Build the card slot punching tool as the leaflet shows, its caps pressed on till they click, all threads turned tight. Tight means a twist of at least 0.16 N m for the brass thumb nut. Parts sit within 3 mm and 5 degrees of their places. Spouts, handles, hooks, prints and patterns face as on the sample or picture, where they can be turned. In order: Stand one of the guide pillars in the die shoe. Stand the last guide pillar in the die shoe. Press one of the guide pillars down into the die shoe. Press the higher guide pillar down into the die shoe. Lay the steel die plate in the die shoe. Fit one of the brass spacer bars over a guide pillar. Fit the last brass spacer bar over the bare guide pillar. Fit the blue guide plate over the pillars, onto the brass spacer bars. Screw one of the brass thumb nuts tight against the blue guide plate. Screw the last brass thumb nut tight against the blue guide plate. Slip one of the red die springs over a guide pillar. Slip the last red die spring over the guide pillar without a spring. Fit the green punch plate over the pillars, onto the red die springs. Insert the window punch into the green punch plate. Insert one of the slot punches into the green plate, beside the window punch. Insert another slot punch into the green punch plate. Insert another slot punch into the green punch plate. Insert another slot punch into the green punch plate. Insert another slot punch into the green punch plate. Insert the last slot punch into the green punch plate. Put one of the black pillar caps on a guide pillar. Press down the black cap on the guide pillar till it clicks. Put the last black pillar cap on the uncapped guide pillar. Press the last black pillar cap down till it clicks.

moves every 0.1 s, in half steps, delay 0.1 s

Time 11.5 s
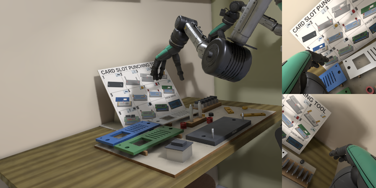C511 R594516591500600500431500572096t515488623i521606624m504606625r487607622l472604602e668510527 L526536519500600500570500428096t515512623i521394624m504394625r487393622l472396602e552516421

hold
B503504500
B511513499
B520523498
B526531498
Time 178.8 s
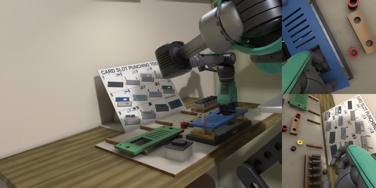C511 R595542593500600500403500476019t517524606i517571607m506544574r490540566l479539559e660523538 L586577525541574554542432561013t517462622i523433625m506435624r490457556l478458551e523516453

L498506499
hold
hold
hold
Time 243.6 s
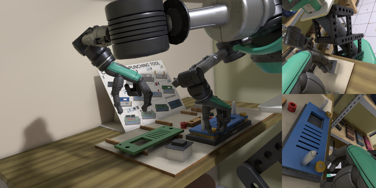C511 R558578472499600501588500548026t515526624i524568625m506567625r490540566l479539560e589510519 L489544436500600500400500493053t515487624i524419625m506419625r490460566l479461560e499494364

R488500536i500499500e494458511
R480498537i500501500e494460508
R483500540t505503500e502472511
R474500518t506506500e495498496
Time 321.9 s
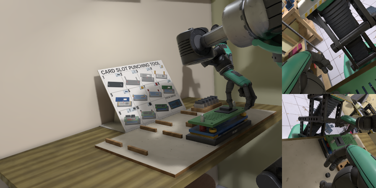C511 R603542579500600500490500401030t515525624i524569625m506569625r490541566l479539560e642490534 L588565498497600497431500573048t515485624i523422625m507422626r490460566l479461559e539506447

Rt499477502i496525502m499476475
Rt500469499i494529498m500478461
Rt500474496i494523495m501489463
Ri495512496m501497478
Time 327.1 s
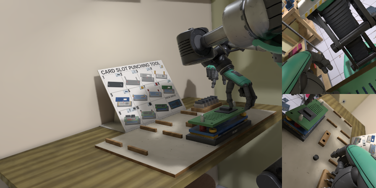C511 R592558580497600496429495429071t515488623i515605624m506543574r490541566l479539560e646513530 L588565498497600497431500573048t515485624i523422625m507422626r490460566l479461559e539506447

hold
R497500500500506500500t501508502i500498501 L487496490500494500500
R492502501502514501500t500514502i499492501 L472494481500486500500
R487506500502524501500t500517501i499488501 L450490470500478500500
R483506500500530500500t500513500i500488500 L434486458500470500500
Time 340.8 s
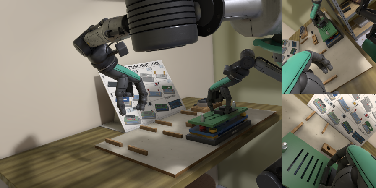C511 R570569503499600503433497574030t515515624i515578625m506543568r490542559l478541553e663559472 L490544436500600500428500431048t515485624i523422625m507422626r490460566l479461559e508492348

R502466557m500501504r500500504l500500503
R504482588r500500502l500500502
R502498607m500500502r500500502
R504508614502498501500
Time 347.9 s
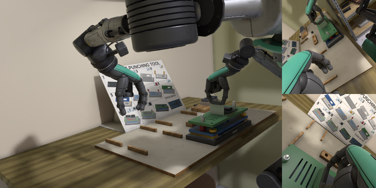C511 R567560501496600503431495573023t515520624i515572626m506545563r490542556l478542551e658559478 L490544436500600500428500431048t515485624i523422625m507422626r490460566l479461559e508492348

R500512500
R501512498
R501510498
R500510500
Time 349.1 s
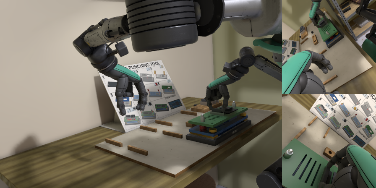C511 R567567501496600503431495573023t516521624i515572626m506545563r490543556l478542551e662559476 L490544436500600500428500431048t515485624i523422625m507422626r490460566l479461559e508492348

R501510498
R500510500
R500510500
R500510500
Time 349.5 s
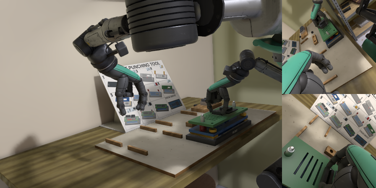C511 R567570501496600503431495573023t516521624i515572626m506545563r490543556l478542551e663559475 L489544436500600500428500431048t515485624i523422625m507422626r490460566l479461559e508492348

hold
R500498500
hold
hold
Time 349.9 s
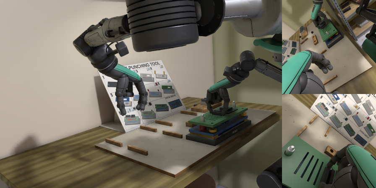C511 R567570501496600503431495573023t516521624i515572626m506545563r490543556l478542551e664559475 L490544436500600500428500431048t515485624i523422625m507422626r490460566l479461559e508492348

hold
hold
hold
Rt500507499i500492499
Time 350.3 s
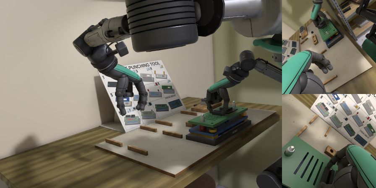C511 R567570501496600503431495573023t516521624i515572626m506545563r490543556l478542551e663559475 L490544436500600500428500431048t515485624i523422625m507422626r490460566l479461559e508492348

Rt501500500i500499500
Rt500499500i500501500
Rt500499500i501501500
Rt500498500i500502500
Rt500497500i500503500
Rt500496500i500503500
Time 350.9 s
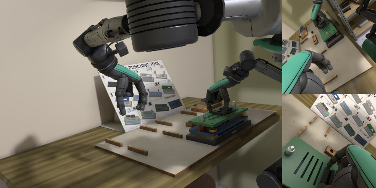C511 R567570501496600503431495573026t516518624i515574626m506545563r490543556l478542551e663559475 L490544436500600500428500431048t515485624i523422625m507422626r490460566l479461559e508492348

Rt500499500i500503500m500499504r500498502l500498502
Rt499500500m500498507r500499504l500498505
Ri500500499m500498508r500499503l500499504
R500490500t499498500i500502499m500500506r500499506l500500503
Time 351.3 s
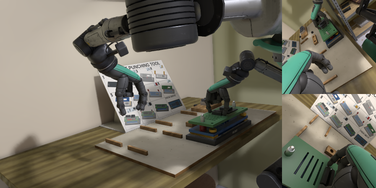C511 R567570501496600503431495573030t516516624i515578626m506544567r490541558l478540553e663559475 L490544436500600500428500431048t515485624i523422625m507422626r490460566l479461559e508492348

R500472500i500502500m500501504
R503462520r500499505l500500502
R506464552
R510480580501500498500m500500501l500500502
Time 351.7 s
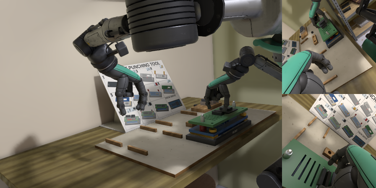C511 R567565502496600503432495573032t515514624i515580626m506544573r490540564l478540556e661559477 L490544436500600500428500431048t515485624i523422625m507422626r490460566l479461559e508492348

R512496600
R514506608l501499502
R514508611
R512510610500502500500
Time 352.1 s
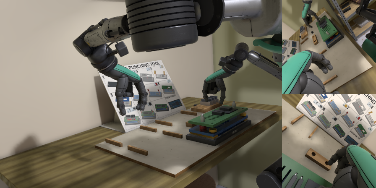C511 R570563522497600503431495573033t515514624i515580626m506544574r490540566l478539558e661557484 L490544436500600500428500431048t515485624i523422625m507422626r490460566l479461559e508492348

R512510610
R512510610500500500500
R514508608
R514508608
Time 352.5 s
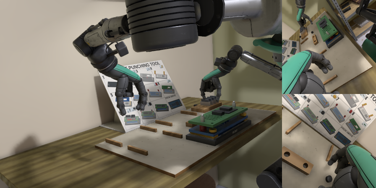C511 R573566548497600502432496573033t515514624i515580626m506544574r490540566l479539559e660552495 L490544436500600500428500431048t515485624i523422625m507422626r490460566l479461559e508492348

R514510608
R512510610
R512510610
R512508604501502498500
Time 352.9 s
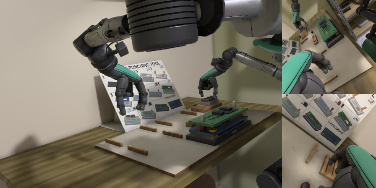C511 R575568568497600502432496573033t515514624i515580626m506544574r490540566l479539559e657548502 L490544436500600500428500431048t515485624i523422625m507422626r490460566l479461559e508492348

R512508600
R510508586
R507506560
R503502532
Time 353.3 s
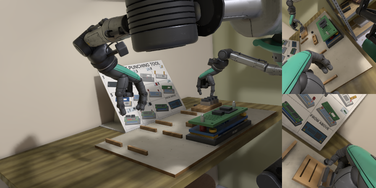C511 R578569589497600502432497574033t515514624i515580626m506544574r490540566l479539559e651542511 L490544436500600500428500431048t515485624i523422625m507422626r490460566l479461559e508492348

hold
R500500500
hold
hold
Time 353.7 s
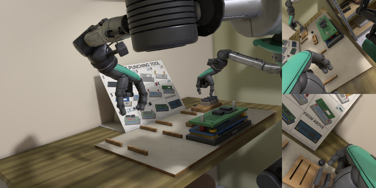C511 R578570594497600503432496574033t515514624i515580626m506544574r490540566l479539559e650540513 L490544436500600500428500431048t515485624i523422625m507422626r490460566l479461559e508492348

hold
R500500500
R499502502
hold
R498500499
hold
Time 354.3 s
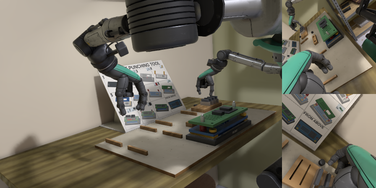C511 R578570594497600503432496574033t515514624i515580626m506544574r490540566l479539559e650540513 L490544436500600500428500431048t515485624i523422625m507422626r490460566l479461559e508492348

hold
R500514500
R498530499499498502500
R498536499
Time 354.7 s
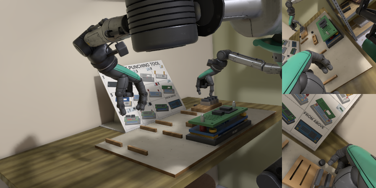C511 R578571594497600503432496574033t515514624i515580626m506544574r490540566l479539559e650540512 L490544436500600500428500431048t515485624i523422625m507422626r490460566l479461559e508492348

R500532500
R501520498
hold
hold
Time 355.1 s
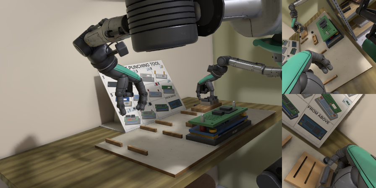C511 R578578594497600502432496573033t515514624i515580626m506544574r490540566l479539559e649541511 L490544436500600500428500431048t515485624i523422625m507422626r490460566l479461559e508492348

Rt500503500i500497500
Rt500505500i500491500
Rt500505500i500495500
Rt500504500
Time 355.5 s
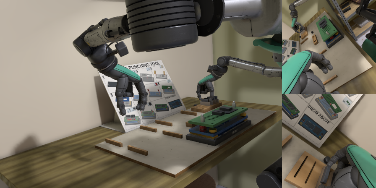C511 R578577593497600502432496573027t515517624i515575626m506544574r490540566l479539559e650541511 L490544436500600500428500431048t515485624i523422625m507422626r490460566l479461559e508492348

Rt500504500i500500499
Rt500504500
Rt500501500
Rt500504499i500493499
Rt500509498i501487498m500500497r500500498l500501498
Rt501513497i502484497r500500497l501500497
Rm500500497l501500497
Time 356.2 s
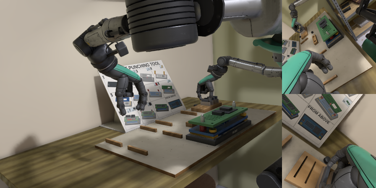C511 R578577594497600502432496573022t515521624i515573625m506544572r490540565l479539558e650541511 L490544436500600500428500431048t515485624i523422625m507422626r490460566l479461559e508492348

Rt501514497m500500497r500500497l501500498
Rm500500497r500500497l500500498
Rm500500497l500500498
Rm500500497r500500497l500500498
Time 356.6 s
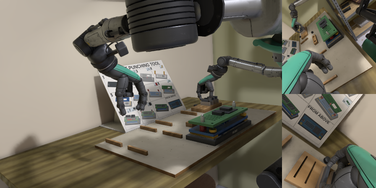C511 R578577594497600502432496573022t515522624i515573625m506544569r491540561l479539555e650541511 L490544436500600500428500431048t515485624i523422625m507422626r490460566l479461559e508492348

hold
Rm500500497r499501497l500501498
R502498501
Rm500500497
Rm500501498r500501499l500501499
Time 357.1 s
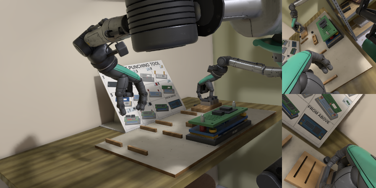C511 R578577594497600502432496573022t515522624i515573625m507544565r490540557l479540552e650541511 L490544436500600500428500431048t515485624i523422625m507422626r490460566l479461559e508492348

hold
hold
R500480500r500501499l500501499
R499460494
R497444475
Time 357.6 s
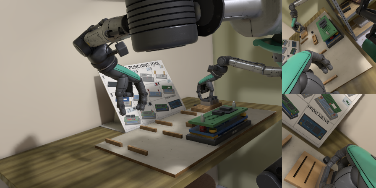C511 R578575594497600502432496573022t515522624i515573625m506545563r490542556l478542551e650541512 L489544436500600500428500431048t515485624i523422625m507422626r490460566l479461559e508492348

R493440450r500502499
R489452422
R488468400
R486480392
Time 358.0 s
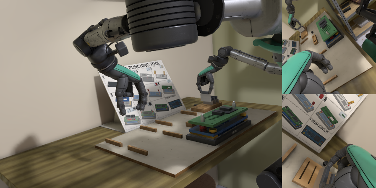C511 R576565584497600503432496573022t515522624i515573625m506545563r490543555l478542551e653543509 L490544436500600500428500431048t515485624i523422625m507422626r490460566l479461559e508492348

R485480391
R486480389
R486480389
R485480391
